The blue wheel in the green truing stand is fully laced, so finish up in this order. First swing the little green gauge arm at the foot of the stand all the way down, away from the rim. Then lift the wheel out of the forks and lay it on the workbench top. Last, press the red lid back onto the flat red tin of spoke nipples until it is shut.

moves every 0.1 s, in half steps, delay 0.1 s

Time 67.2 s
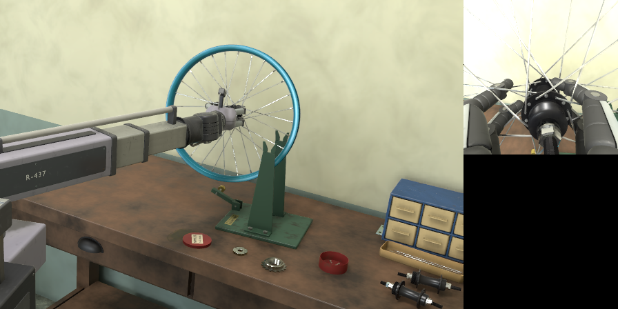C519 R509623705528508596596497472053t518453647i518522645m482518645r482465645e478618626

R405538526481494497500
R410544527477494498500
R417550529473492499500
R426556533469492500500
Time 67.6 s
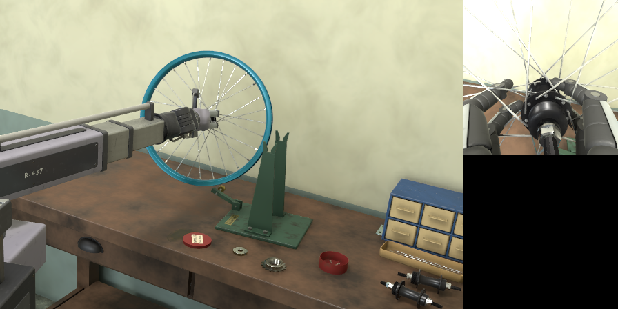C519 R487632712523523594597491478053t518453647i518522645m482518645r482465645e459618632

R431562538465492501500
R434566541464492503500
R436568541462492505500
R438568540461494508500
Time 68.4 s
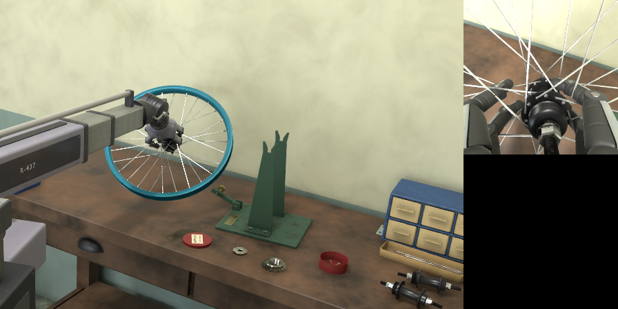C519 R461659727514567573599489491053t518453647i518522645m482518645r482465645e444617657

R422552534462500505500
R419546531462500505500
R425534523468500506500
R435524519474500504500
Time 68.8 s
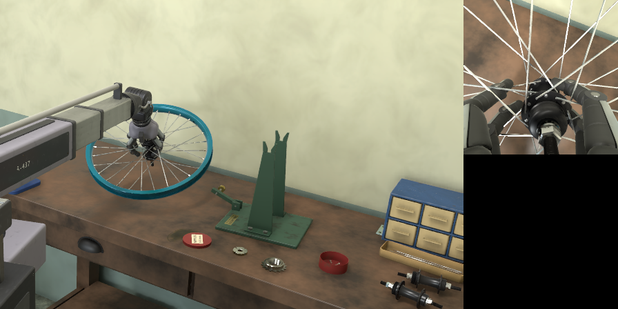C519 R444670734511584552599491494053t518453647i518522645m482518645r482465645e432618675

R455516511482500502500
R470510505488498501500
R485504500
R495500497498500500500
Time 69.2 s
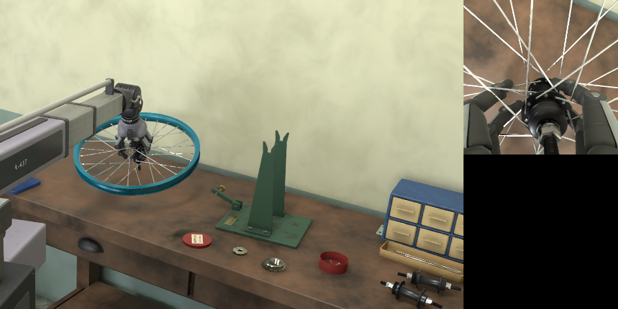C519 R436673736509590542600492495053t518453647i518522645m482518645r482465645e424618685

hold
hold
hold
hold
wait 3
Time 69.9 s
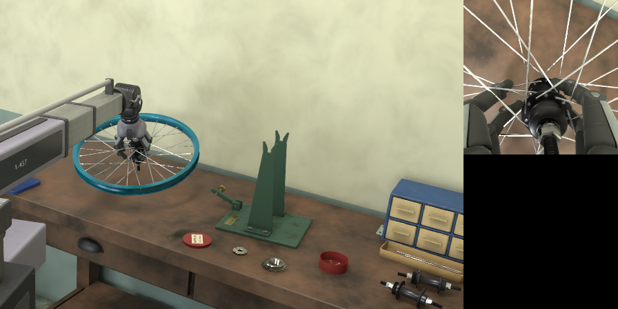C519 R436673736509590542600492495053t518453647i518522645m482518645r482465645e424618686

R500504498e499510496
R500516498e499524496
R500534498e500534500
R500548498e500544502
R500552498e500548502
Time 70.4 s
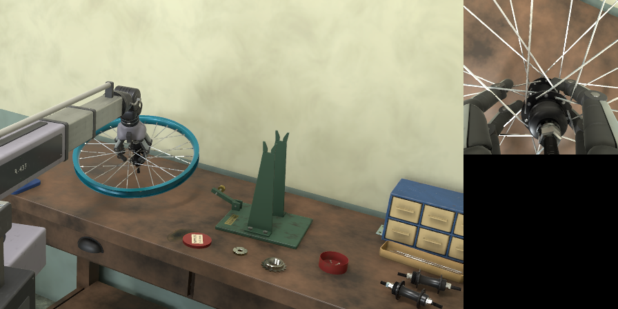C519 R436677736509590542600492495053t518453647i518522645m482518645r482465645e424621686

R499550496e500546500
R499540496e499546494
R500522498e499530494
Re500512500
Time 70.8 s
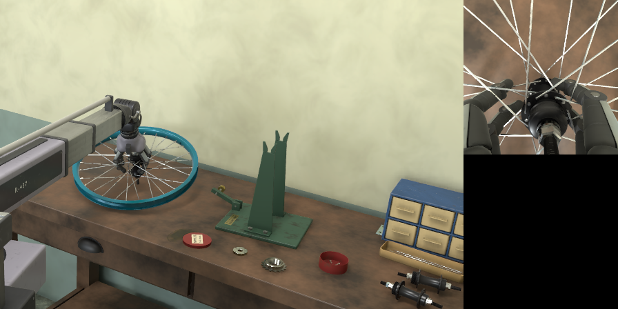C519 R435687736509590542600492495053t518453647i518522645m482518645r482465645e424631686

hold
hold
hold
R499498496t501505500i500493499m500496499r499506500
R499502494502500500500t500502500i500497500m500498500r500503500
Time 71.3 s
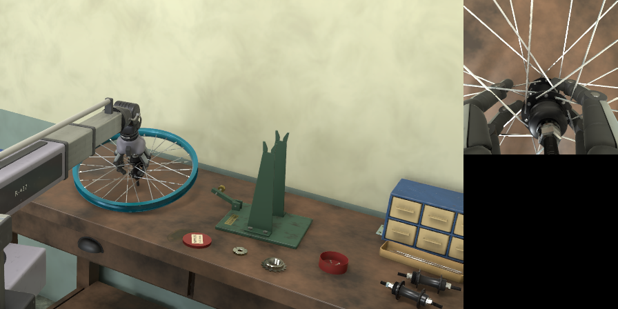C519 R436688736509590542600492495053t518453647i518522645m482518645r482465645e424632686

R499500494t500499500i500499500m500501500r500499500
R499498494504500499500t500499500i500500499
Rt500499500i500501499m500501500r500499500
R501496496504500499500t500499500i500501500m500502500r500499500
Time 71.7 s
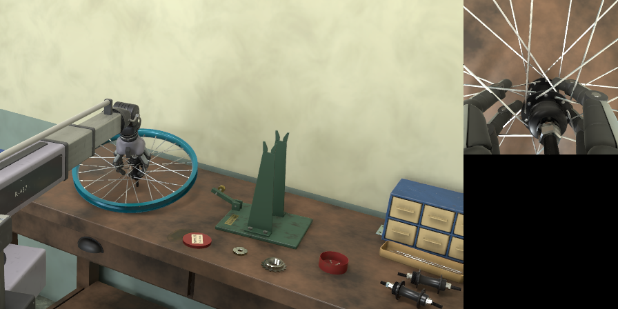C519 R435688736509590543600492495057t518450647i518524646m482520646r482463645e424632684

R501494498t500497500i500502500m500503500r500497500
R499496496504498499500t501492500i500516500m500516500r500490500
R497496497t501486500i500531500m500531500r500482501
R499498496502500501500t501480499i500540498m500544497r500476500
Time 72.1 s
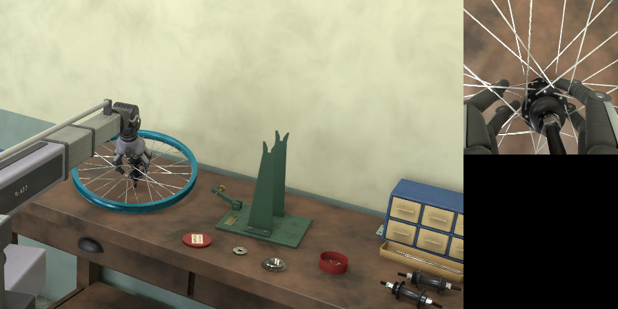C519 R436687735510588546600492495069t518445647i518530646m482527646r482458646e424632683

R500498500502500501500t501481497i500530498m500543494r500481500
R500498500504500499500t501489498i500518499m500523498r500485499
R498498499i500510501m500509501r500489500
R500498498502500500500t500500501i500504502m500500504
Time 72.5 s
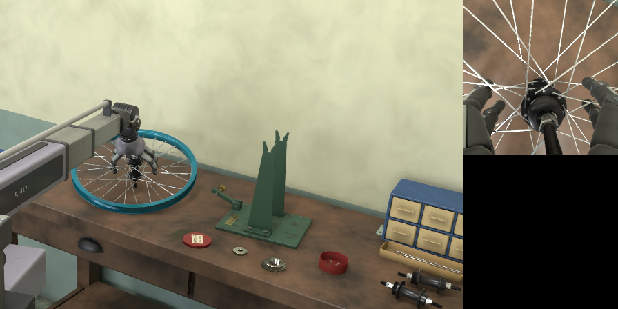C519 R435686735510587548600492495126t519422644i518571645m482576643r482431646e423632681

Rt500503502i500501501m500498503
Rt499504502
hold
Rm500499500
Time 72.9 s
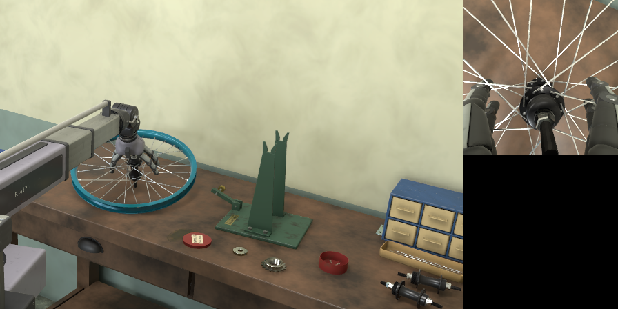C519 R435686735510587549600492495126t519424646i518574647m482575647r482426646e423632681

hold
hold
hold
R498500500
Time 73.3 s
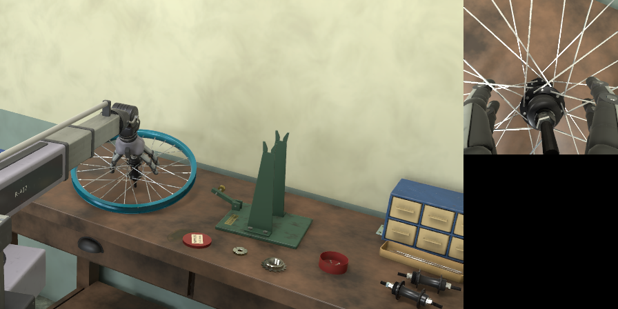C519 R435686735510587549600492495126t518426647i518574647m482574647r482426646e423632681

hold
hold
hold
R500498500502500501500
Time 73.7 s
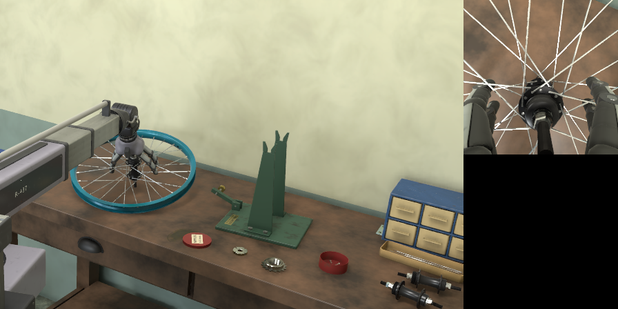C519 R435686735510587549600492495126t518426647i518574647m482574647r482426646e423632681

R500496498504500501500
R501492496506500500500
R499492496508500500500
R499492494508500500500
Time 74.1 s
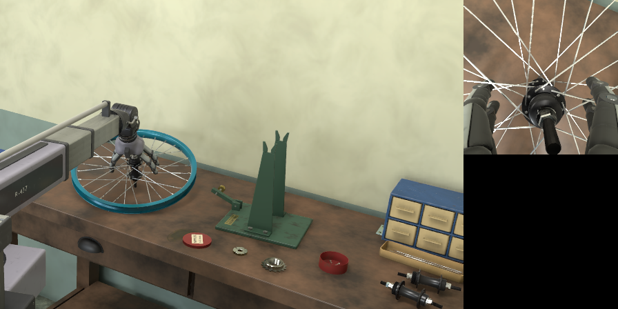C519 R435685734509585551600492495126t518426647i518574647m482574647r482426646e423632679

R498490492508500498500
R500490492510498498500
R498488492510498499500
R498488490510500499500
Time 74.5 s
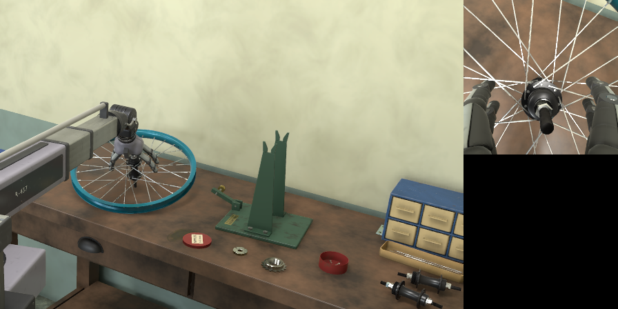C519 R435683733510582556600492495126t518426647i518574647m482574647r482426646e423632674

R498486490510500499500
R497484488512498499500
R499484490514498499500
R499480488515500500500
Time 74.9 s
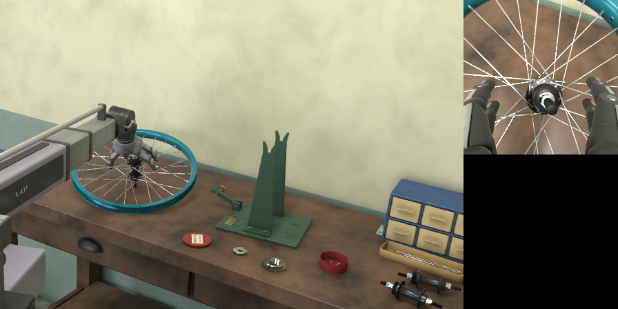C519 R434680731509577564600492495126t518426647i518574647m482574647r482426646e422633667

R497478486515500500500
R497476480516498498500
R498478474516498498500
R498476466516498500500
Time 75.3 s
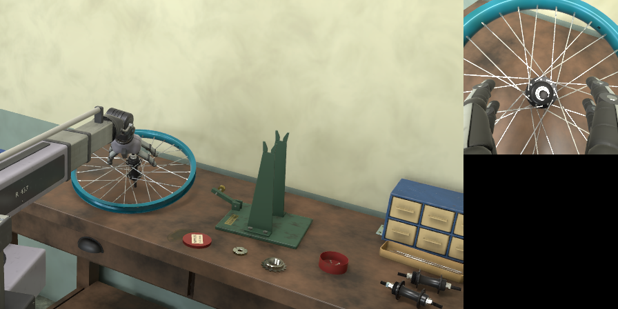C519 R434675729509570571600492495126t518426647i518574647m482574647r482426646e422632661

R496472460518500499500t500503500i500497500m500497500r500504500
R493464448524502496500t500509500i500491500m500492500r500509500
R492454436527506493500t500511500i500488500m500489500r500512500
R500446418532510494500t500510500i500489500m500489500r500512500
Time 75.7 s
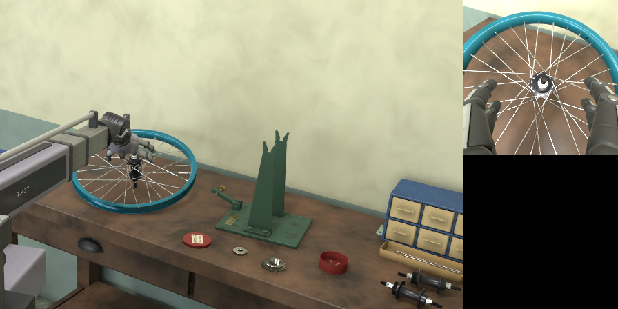C519 R433669720510560579599492494123t518430647i518570647m482570647r482431647e420632648

R512444408531512498500t500507500i500489500m500489500r500511500
R527454404527516508500t500506500i500496500m500497500r500505500
R542466403520520515500t500505500i500496500m500497500r500504500
R552482402513520519500t500501500i500499500m500499500
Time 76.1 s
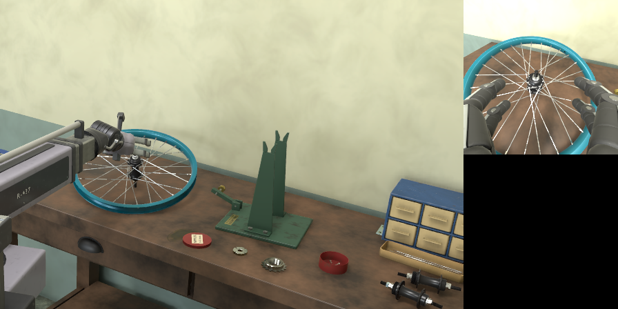C519 R436658702517542589598494484098t518442647i518556647m482557647r482444647e417633624

R557496405507520521500t500497500i500494500m500494500r500507500
R563520414497518521500t500499500i500498500m500499500r500501500
R563540424485516522500r500501500
R560554442474514521500t500505500i500496500m500497500r500503500
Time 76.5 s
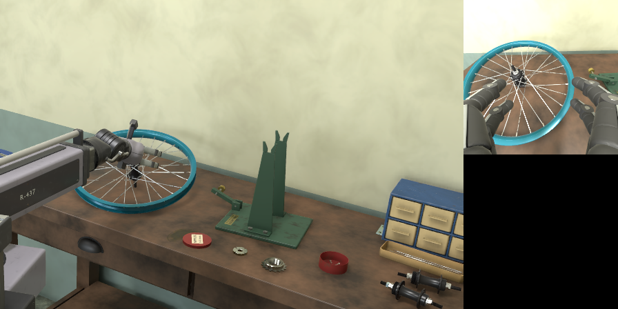C519 R448657682524541588595510470095t518442647i518553647m482554647r482448647e423632605

R554560453468510520500t500503500i500501500m500499500r500499500
R550564463466508519500t500503500i500497500m500497500r500502500
R547562467465506517500i500502500m500500499r500497500
R548560471465506515500
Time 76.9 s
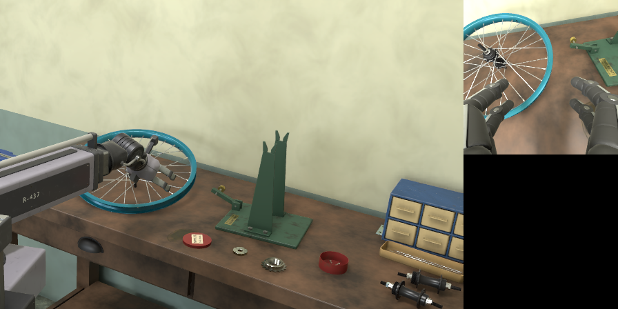C519 R460670672523561576590516460090t518446647i518552647m482553647r482449647e433632603

R547556472462506514500m500501500
R547552472462506514500
R546548470462506514500
R548544469462508514500
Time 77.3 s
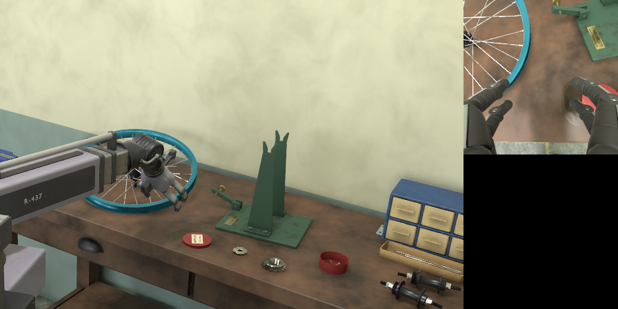C519 R469682665518580557587514453090t518447647i518553647m482553647r482447647e444632609

R548538469464508513500
R550532469463508516500
R550526469465508515500
R552520470464510513500
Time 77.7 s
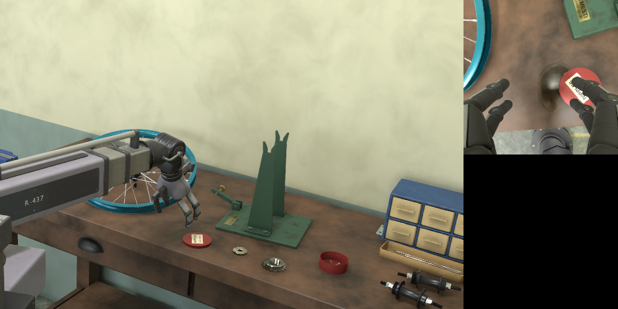C519 R480690657511594533583509445090t518447647i518553647m482553647r482447647e458633617

R557516471464510513500
R560510475466510513500
R554504478470510512500
R536502487482506509500
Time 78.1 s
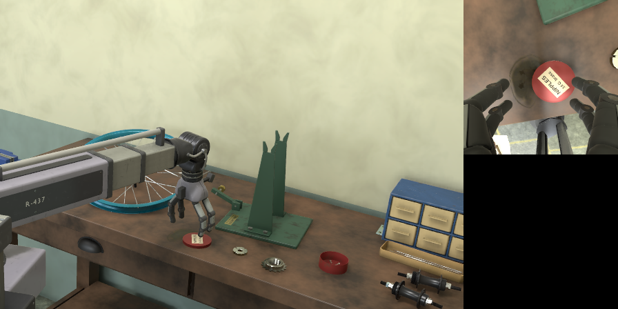C519 R492694650502600505577502437090t518447647i518553647m482553647r482446647e477632629

hold
R500500498
hold
hold
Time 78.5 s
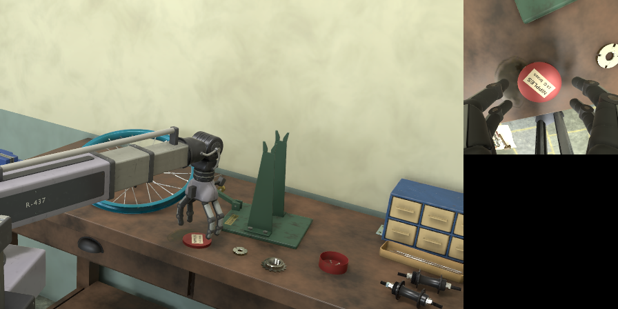C519 R495694649499600500576500436090t518447647i518553647m482553647r482446647e479633630

hold
hold
R500508500e498508500
R500522500e498522500
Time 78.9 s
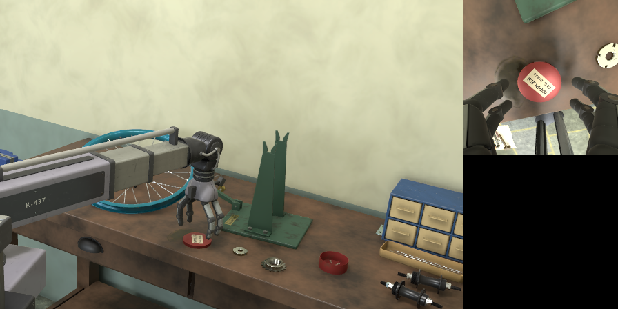C519 R495694649500600500576500436090t518447647i518553647m482553647r482446647e479633630

R500538500e498536500
R500544502e500544500
R500540502e500540500
R500522500e498522500
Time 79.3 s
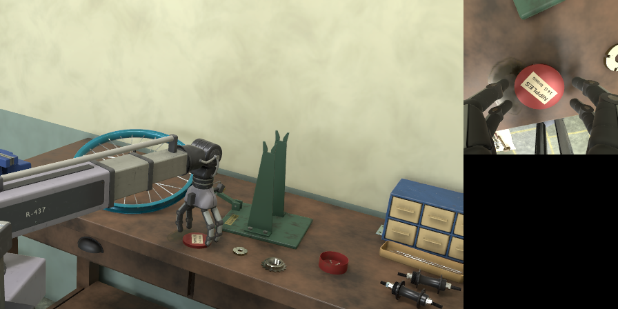C519 R495701649500600500576500436090t518447647i518553647m482553647r482446647e479639630

hold
hold
hold
hold
